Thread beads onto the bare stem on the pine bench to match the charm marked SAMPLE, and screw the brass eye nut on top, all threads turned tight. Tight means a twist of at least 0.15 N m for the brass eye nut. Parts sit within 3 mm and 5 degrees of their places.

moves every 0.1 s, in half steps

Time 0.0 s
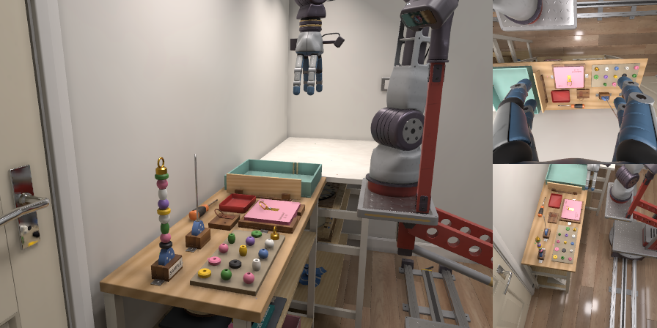C513 R543513526500600500468501405126t518426647i518574647m482574647r482426647e630439559

hold
B500498505
B500493516
B500487532
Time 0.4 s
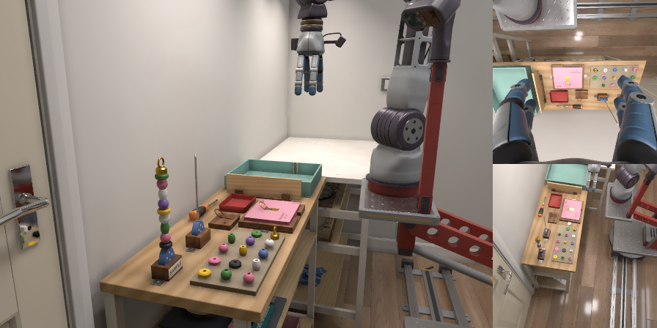C513 R543513524500600500470500405126t518426647i518574647m482574647r482426647e630439559

B500481547
B499476559
B498473567
B497472570
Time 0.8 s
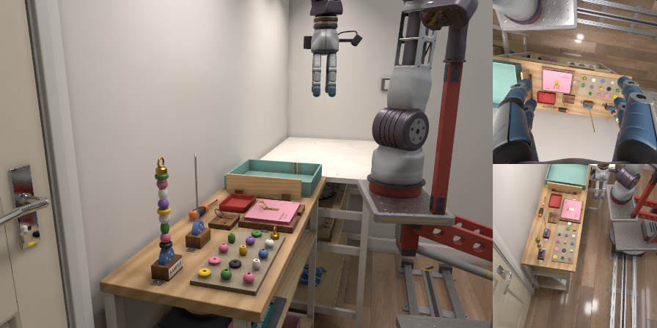C513 R551513507500600501489501401126t518426647i518574647m482574647r482426647e630439558

B495472569
B494475564
B494479555
B494484542
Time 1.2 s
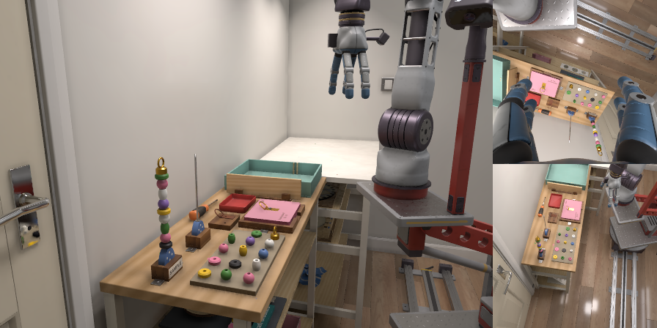C513 R563513492500600501507501400126t518426647i518574647m482574647r482426647e631439557

B496490527
B498496511
hold
hold
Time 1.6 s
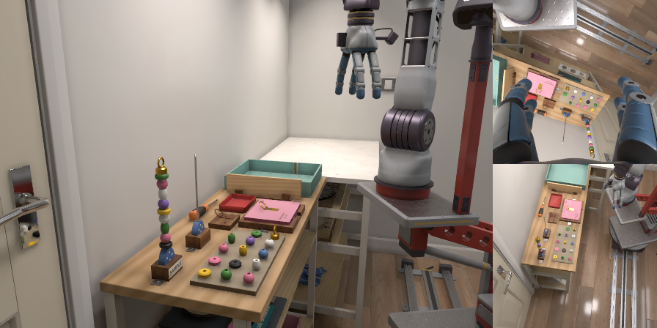C513 R566513490500600501510501401126t518426647i518574647m482574647r482426647e632439556

hold
hold
hold
R493508498500490503500t500503500i500497500m500497500r500503500
R483520496501478507500t500507500i500493500m500493500r500507500
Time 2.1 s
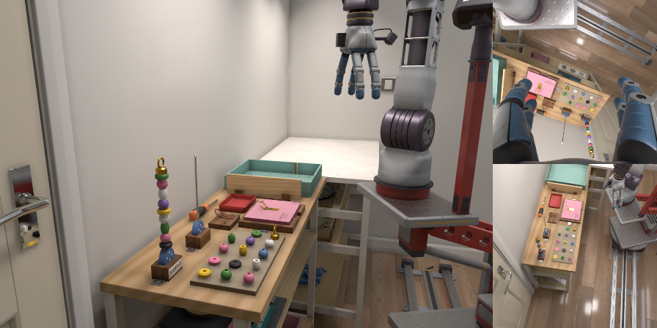C513 R566513490500600500511500401126t518426647i518574647m482574647r482426647e632439556

R468536491501460513500t500510500i500491500m500491500r500509500
R453550486502444520500t500510500i500490500m500490500r500510500
R442560482506432524500t500509500i500490500m500490500r500510500
R436564482510426526500t500507500i500489500m500489500r500511500
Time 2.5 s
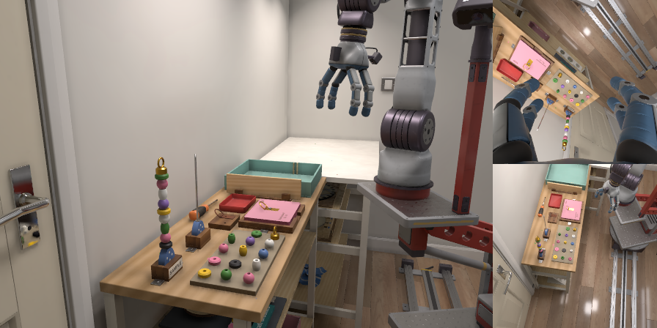C513 R555524487487599500549506413105t518440647i518561647m482561647r482439647e628439553

R433566479514426528500t500505500i500489500m500489500r500511500
R433566479518426529500t500505500i500489500m500489500r500511500
R432564478522426528500t500506500i500489500m500489500r500511500
R429564477527428527500t500507500i500489500m500489500r500511500
